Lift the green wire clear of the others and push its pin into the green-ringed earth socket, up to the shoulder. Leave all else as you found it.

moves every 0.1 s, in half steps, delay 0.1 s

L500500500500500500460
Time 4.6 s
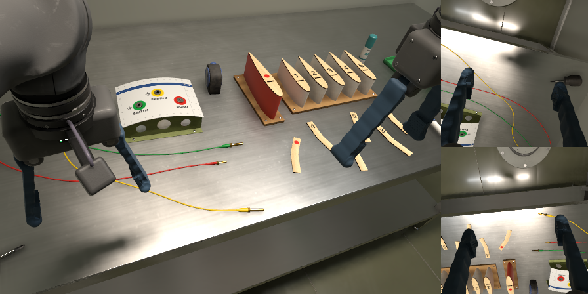C549 R567581323500600500410500457124e647534337 L469601305500600500410500456124e426548235

L510502514500508500460
L527504536500520500460
L546510565500534500460
L563514587500546500460
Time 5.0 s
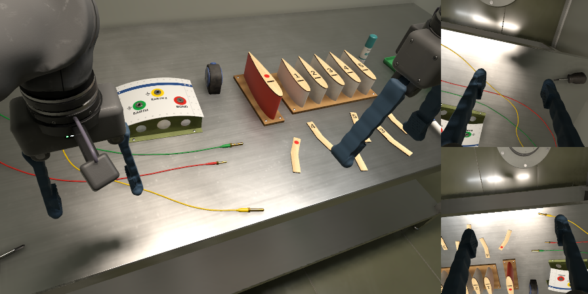C549 R567581323500600500410500457124e647534337 L472601310500600500407500464084e427549240

L573520601500556500460
L579522610500562500460
L582526614502564501464e576540619
L582530614502566501500
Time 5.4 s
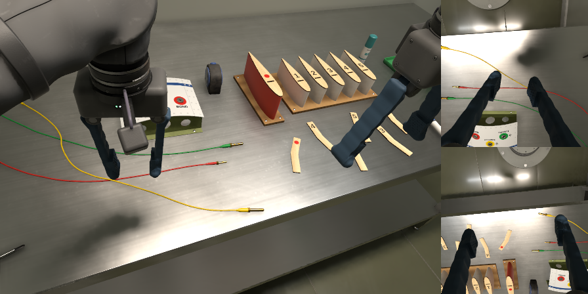C549 R567581323500600500410500457124e647534337 L482604323500600499401500489038e434551254

L582534614502568501500
L580540613502570501500
L578544611502574501500
L578550611503576499500
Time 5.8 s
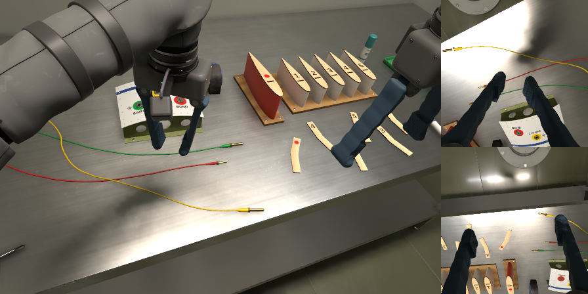C549 R567581323500600500410500457124e647534337 L494609341500600499403500525030e447558272

L574554607503580499500e618566580
L572560600503580499500
L566566590502582501500
L561570579502582501500
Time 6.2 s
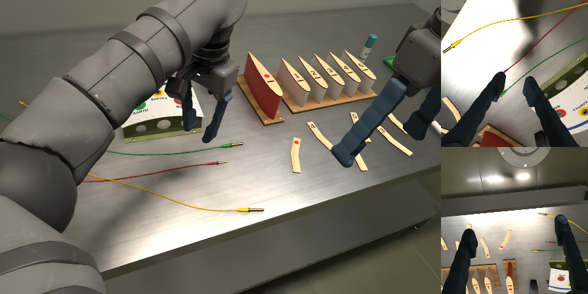C549 R567581323500600500410500457124e647534337 L506617357500600499422501562030e465566285

L554570568502582501500
L547570553502580501500
L536568540503570502500
L528562527503554502500
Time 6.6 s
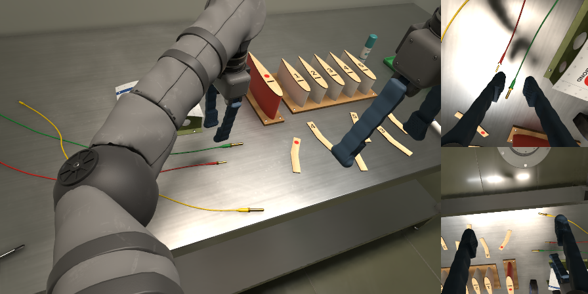C549 R567581323500600500410500457124e647534337 L514628368499600498455502589030e482574292

L518548516504536500500
L508528510503520499500
hold
hold
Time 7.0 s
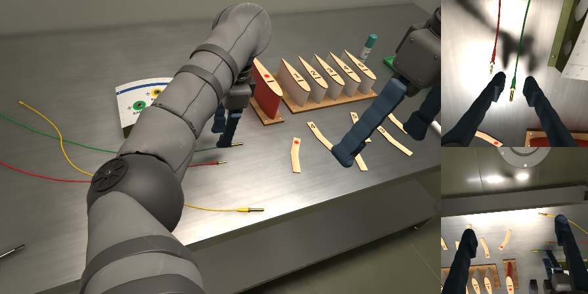C549 R567581323500600500410500457124e647534337 L517635370499600499474501596030e488578293

hold
L500500500
L500500500500500500484
L506512502502498501500
L517530504502494501500
L521544504502492501500
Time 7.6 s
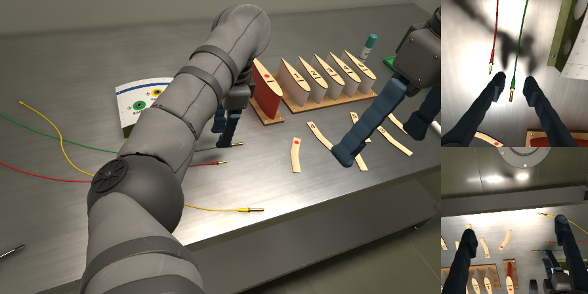C549 R567581323500600500410500457124e647534337 L517635371499600500474500597030e489578293

L516548505
L508546503
L502540501
L500530500500500500500
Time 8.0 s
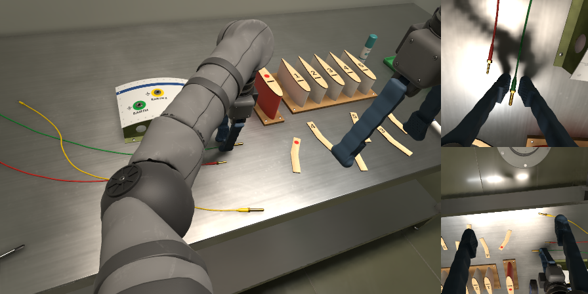C549 R567581323500600500410500457124e647534337 L520642371499600500471500596014e492581293

L500518500
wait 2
L500518500
hold
L500518500499500502494
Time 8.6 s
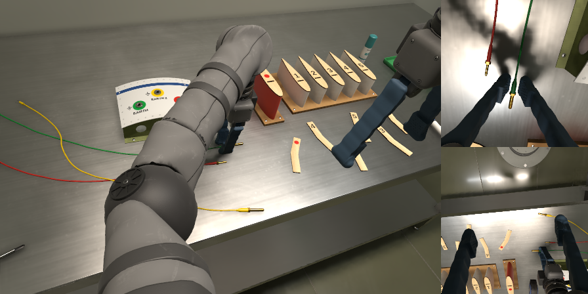C549 R567580323500600500410500457124e647534337 L520643371499600500471500596014e492582293

hold
hold
L500518500500500500500
hold
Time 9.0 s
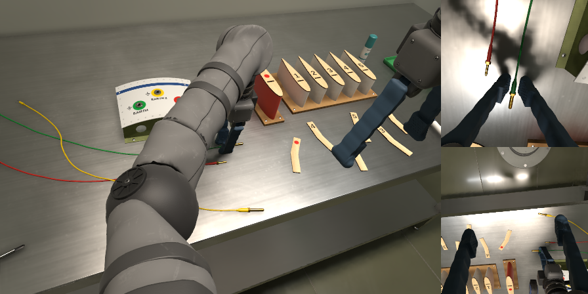C549 R567580323500600500410500457124e647534337 L520643371499600500471500596014e493581293

hold
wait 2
L500504500
L500490500
L500472500
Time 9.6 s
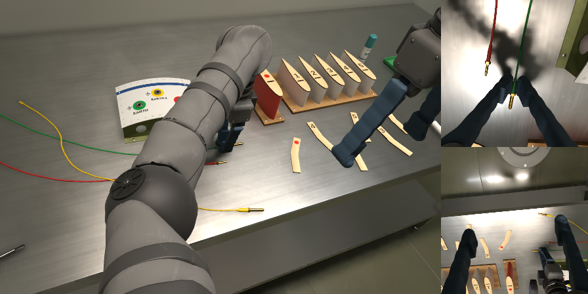C549 R567581323500600500410500457124e647534337 L520644371499600500471500596007e492582293

L500452500
L500438500
L500440500
L500456500
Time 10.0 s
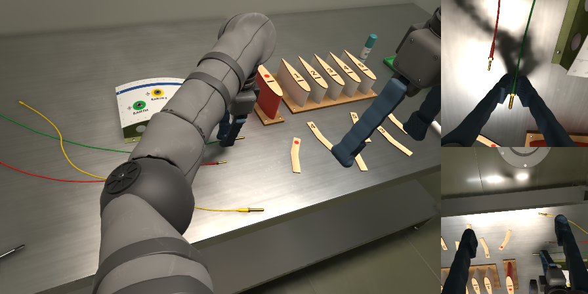C549 R567581323500600500410500457124e647534337 L520637371499600500471500596007e491579293

hold
hold
hold
hold
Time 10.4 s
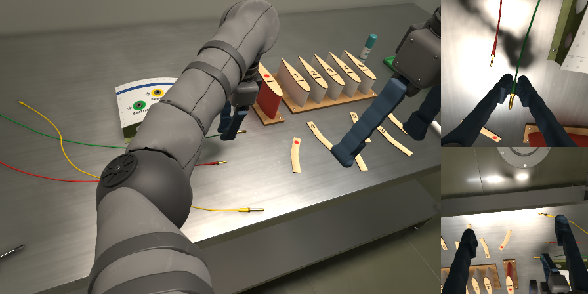C549 R567581323500600500410500457124e647534337 L520633371499600500471500596007e491577294

hold
L492486502501504510500
L483472504502506520500
L470456507503510533500
L460448508505514541500
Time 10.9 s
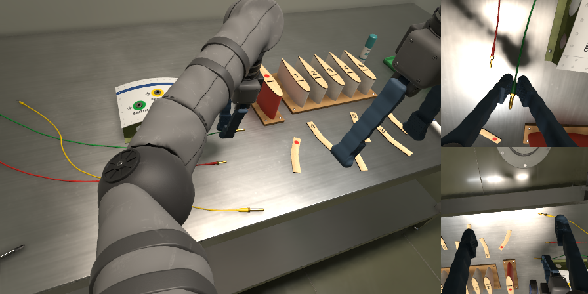C549 R567581323500600500410500457124e647534337 L518631371493600500473498596007e491576294

L449444510505516544500
L442444513506516546500
L434446515505516548500
L429448514505516548500
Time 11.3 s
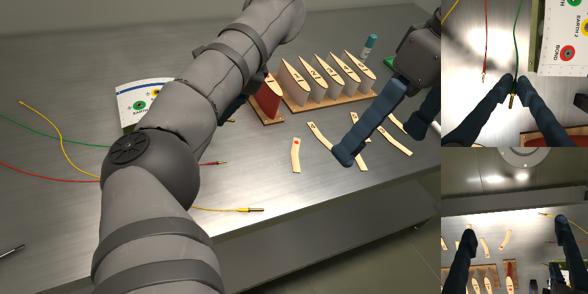C549 R567581323500600500410500457124e647534337 L511622373471596505482490598007e492571296

L425452517505516548500
L421456516505516548500
L418460517504516550500
L417464518504516550500
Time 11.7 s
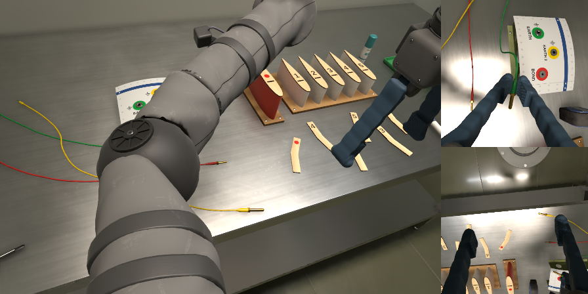C549 R567581323500600500410500457124e647534337 L499615375448585511494484599007e492567296

L417470518505516548500
L419474520505516548500
L420480518505516548500
L424484518505516548500
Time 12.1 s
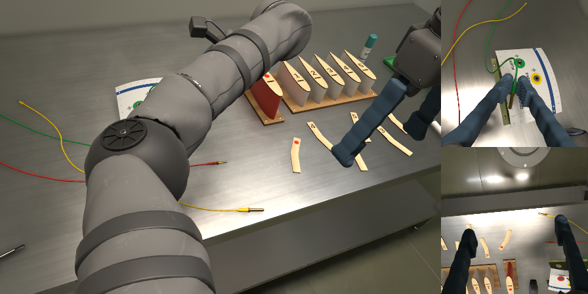C549 R567581323500600500410500457124e647534337 L486610378430569517507482598007e489567296

L427490518507516549500
L431496520507518549500
L437502517505518548500
L442508517505518548500
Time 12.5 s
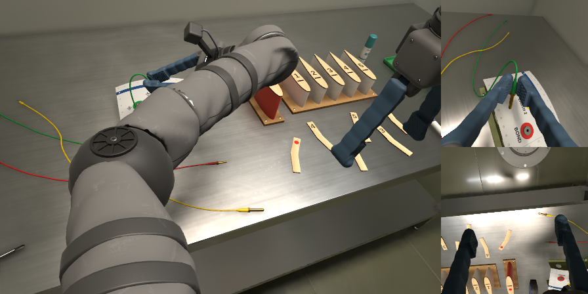C549 R567581323500600500410500457124e647534337 L475609381416548526520483596007e486569294

L452514517505516548500
L460518515504516545500
L470524514504512538500
L476526511503510528500
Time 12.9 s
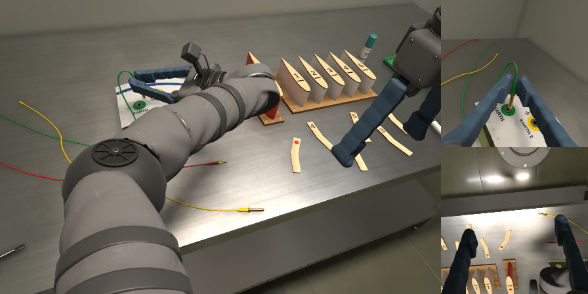C549 R567581323500600500410500457124e647534337 L467611384409525534532487594007e484573293

L486522508
hold
L499504502501502503500
L500502500
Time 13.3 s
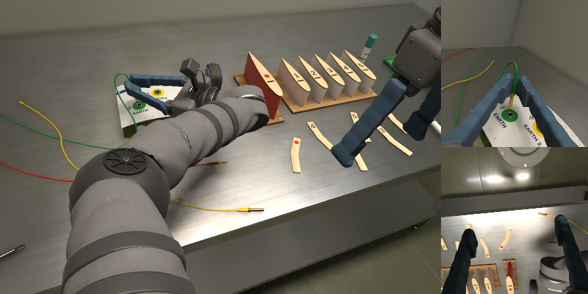C549 R567581323500600500410500457124e647534337 L465614385409516537536489593007e485576292

hold
hold
L500502500
L502506501502500504500
L502510504504500505500
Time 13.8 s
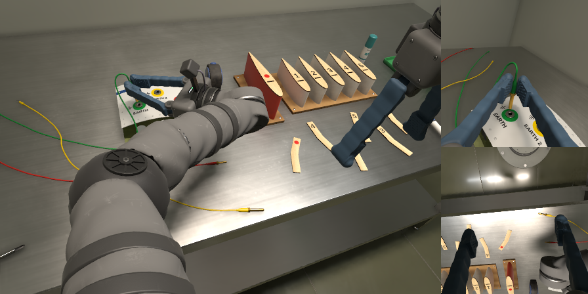C549 R567581323500600500410500457124e647534337 L465614385409516537536489593007e485576292

L505514503
L503514502
L502512501
L502512501
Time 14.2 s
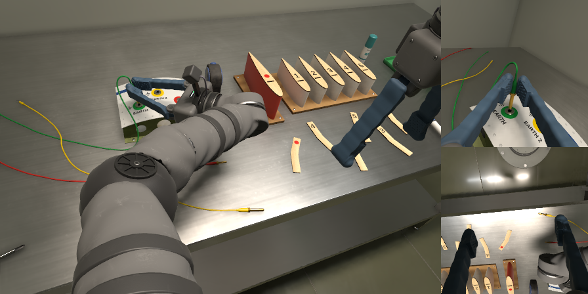C549 R567581323500600500410500457124e647534337 L466616385408514538536489592007e487577293

L502512501
L503512502
L502512501
L502512501
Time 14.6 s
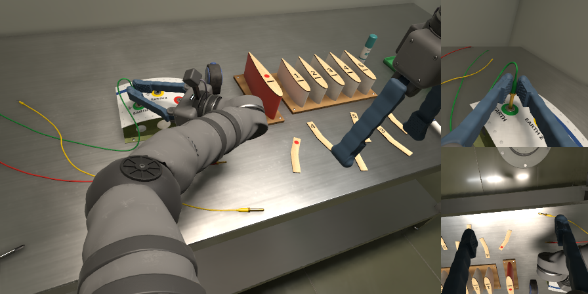C549 R567581323500600500410500457124e647534337 L466618385408513538536489592007e488578293

hold
hold
hold
hold
L500500500500500500507
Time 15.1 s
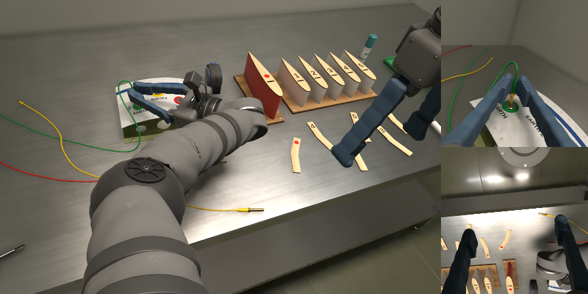C549 R567581323500600500410500457124e647534337 L466619385408513538536489592007e489579293

hold
hold
hold
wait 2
L497502501
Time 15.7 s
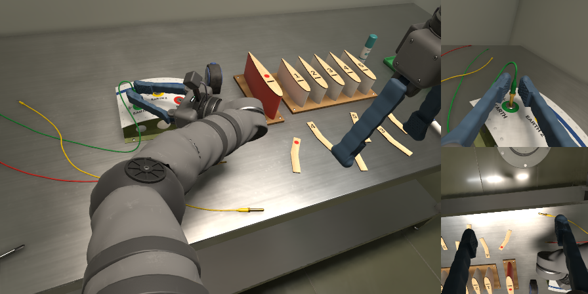C549 R567581323500600500410500457124e647534337 L466619385408513538536489592014e489579293

L491504504
L487504506500500500486
hold
hold
hold
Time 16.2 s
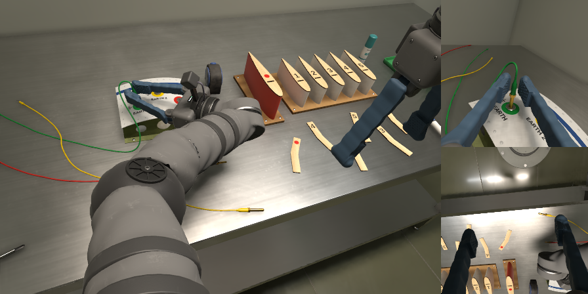C549 R567581323500600500410500457124e647534337 L465620386408513538536489592014e489579293

hold
hold
L503504499
L504514500
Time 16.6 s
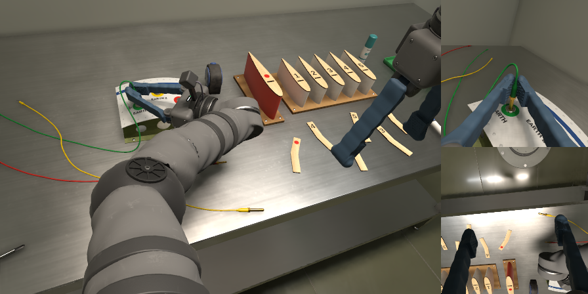C549 R567581323500600500410500457124e647534337 L464620386408513538536489592000e489579293

L506524502
L509536501
L511544502
L512550500
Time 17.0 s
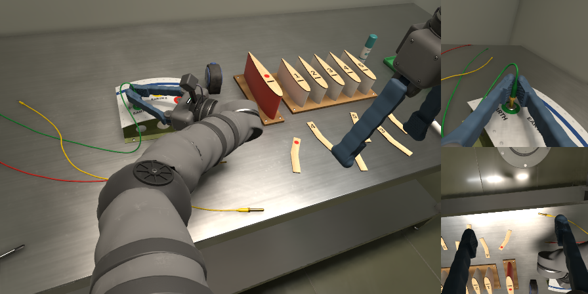C549 R567581323500600500410500457124e647534337 L464622386408512537536489593000e491580293

L514552500
L517556499
L517554499
hold
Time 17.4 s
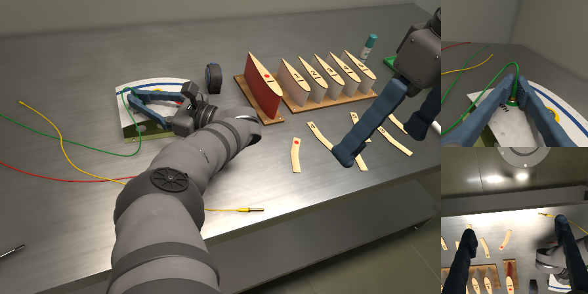C549 R567580323500600500410500457124e647534337 L464625387408511537536489593000e494583293

L513532499e512504500
L511518498
L507506497
L507496497
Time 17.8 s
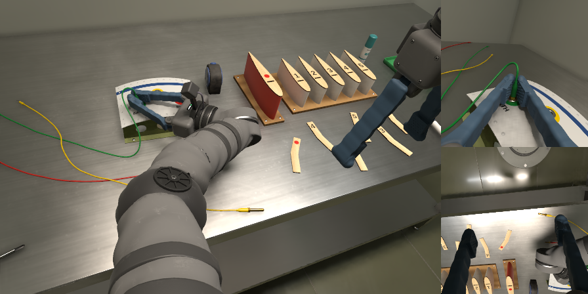C549 R567580323500600500410500457124e647534337 L464625387408511537536488593000e495583293

L505490496
hold
L507488497
hold
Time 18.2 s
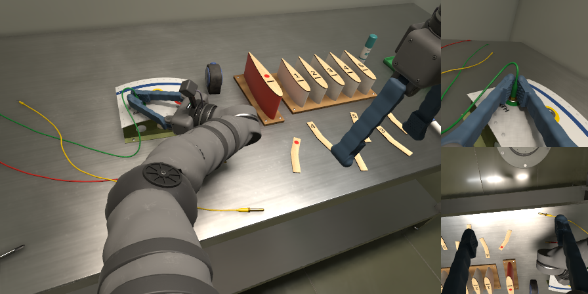C549 R567581323500600500410500457124e647534337 L464625387408514538536489592000e493582293

hold
L501498498500500500500
hold
hold
hold
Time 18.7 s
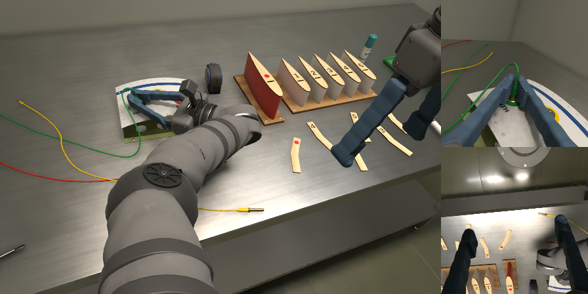C549 R567581323500600500410500457124e647534337 L464625387408514538536489592000e493581293

L500500500
hold
hold
hold
hold
L500500500500500500510
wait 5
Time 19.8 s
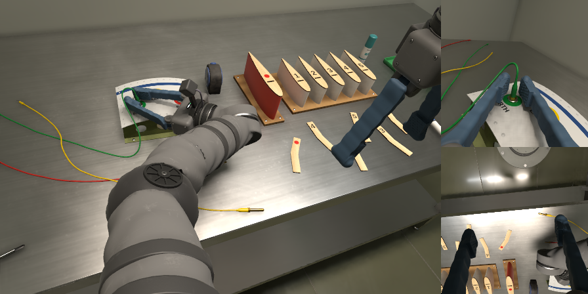C549 R567581323500600500410500457124e647534337 L464625387408514538536489592016e493582293

L510494495500500500514
L529484488501500503500
L550470477
L569458470
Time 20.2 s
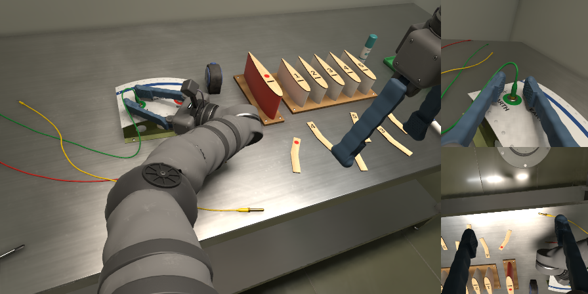C549 R567581323500600500410500457124e647534337 L466625386408514538536489592030e492581293

L575440467500500500500
L574420469
L564404474e489482502
L548394481e488476504
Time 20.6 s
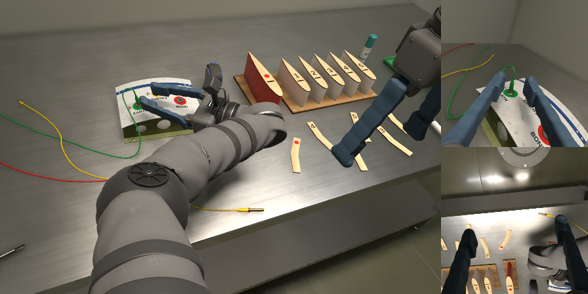C549 R567581323500600500410500457124e647534337 L476617382409514538537489592030e490581292

L532398487e490474505
L520410491
L512434496
L506458499
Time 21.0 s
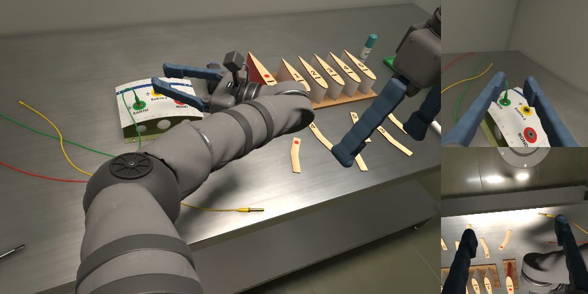C549 R567581323500600500410500457124e647534337 L483601379409514538537489592030e487577293

hold
hold
hold
hold
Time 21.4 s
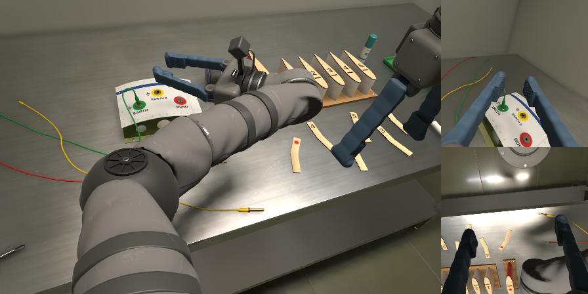C549 R567581323500600500410500457124e647534337 L483596379408514538537489592030e487576293

hold
hold
hold
hold
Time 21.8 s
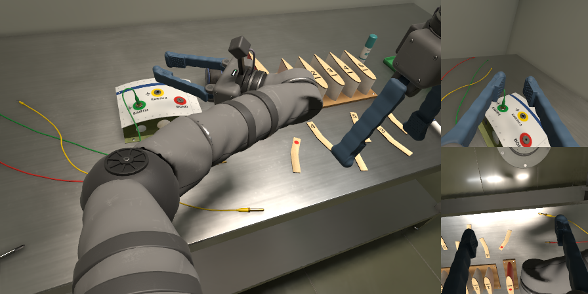C549 R567581323500600500410500457124e647534337 L483596379408513538537489592030e487576293

hold
hold
hold
hold
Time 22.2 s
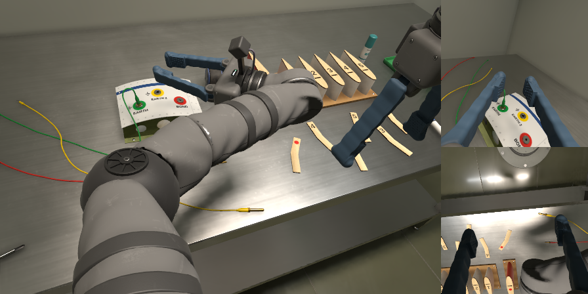C549 R567581323500600500410500457124e647534337 L483596379408513538537489592030e487576293

done
